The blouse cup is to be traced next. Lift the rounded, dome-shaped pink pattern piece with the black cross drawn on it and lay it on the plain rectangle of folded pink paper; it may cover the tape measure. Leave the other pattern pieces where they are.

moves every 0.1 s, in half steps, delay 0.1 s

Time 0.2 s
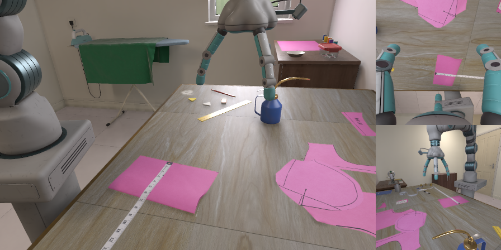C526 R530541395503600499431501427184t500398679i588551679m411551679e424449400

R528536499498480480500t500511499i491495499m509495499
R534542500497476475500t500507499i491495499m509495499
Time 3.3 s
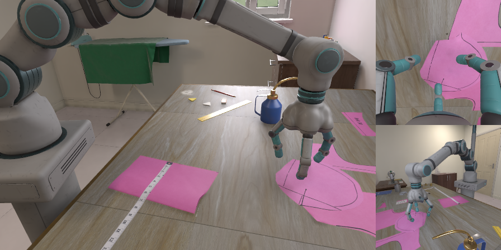C526 R570601393500600501568500426095t500443679i550529678m450529678e470492402

R498512500
R498510500500498500500
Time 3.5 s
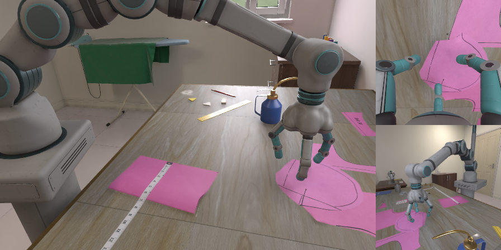C526 R570602393500600501568500427095t500443679i550529678m450529678e470492402

R498510498
R498510498500498500500
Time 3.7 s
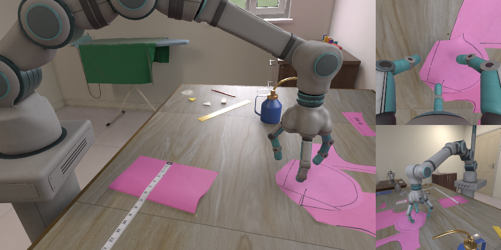C526 R570603393500600501569500427095t500443679i550529678m450529678e470493402

R498512498
R500510500500498500500
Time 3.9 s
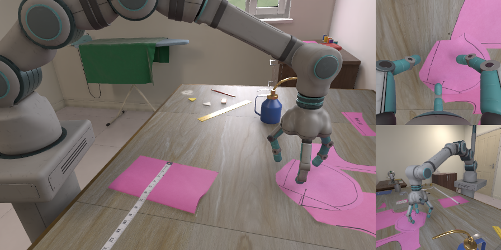C526 R569604393500600501569500428095t500443679i550529678m450529678e471493402

R500512500
R500510500
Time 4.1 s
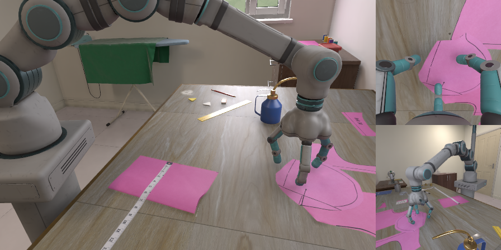C526 R569605393500600501570500428095t500443679i550529678m450529678e471494402

R500512500
R500510500
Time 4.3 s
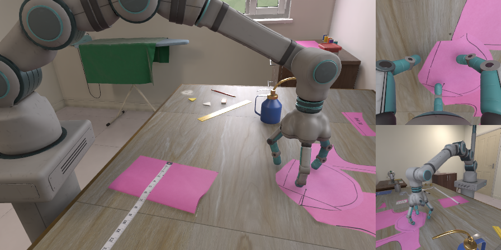C526 R569606393500600500570500428095t500443679i550529678m450529678e471494402

R500510500
R500512500
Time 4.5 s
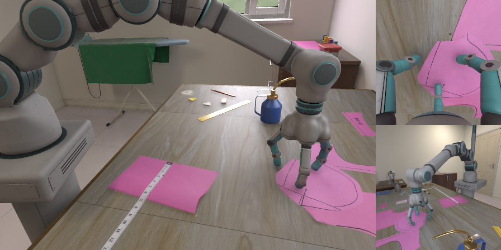C526 R570607393500600500570500428095t500443679i550529678m450528678e471495402

R500500500i500500501m500501501
hold
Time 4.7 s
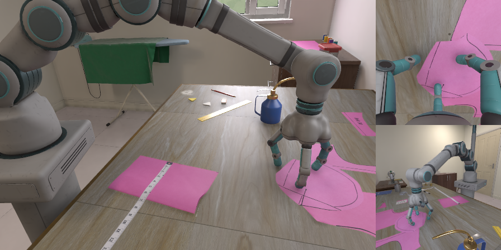C526 R570607393500600500570500428095t500442679i549528678m449527678e471495402

hold
hold
hold
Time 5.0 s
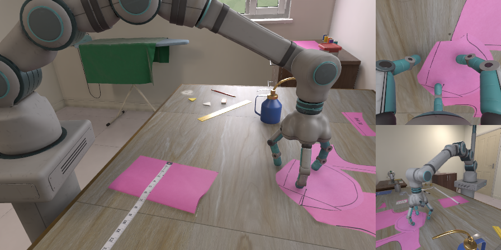C526 R570607393500600500570500428095t500443679i550528679m450528679e471495402

Rm501501500
Ri501500500
R498504500
R498506500t500501500i499500500m502501500
R500508500t500512500i490494500m511495500
R500508498
R500508496t500512500i489494500m510494500
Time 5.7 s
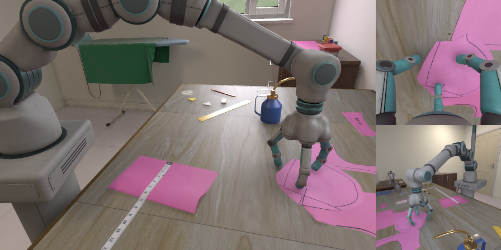C526 R570607393501600500570500428086t500449679i546526679m453527679e471495402

R500508496t500505500i495498500m504498500
R502508496t500503500i495498500m504498500
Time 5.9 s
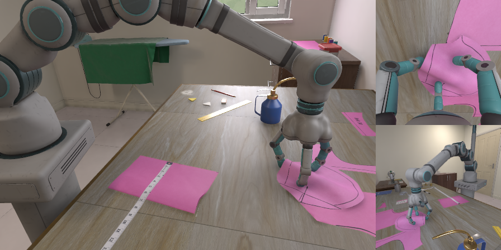C526 R570607392501600500570499428075t500454679i542523679m458524679e472495402

R500508496m504498500
R500506496
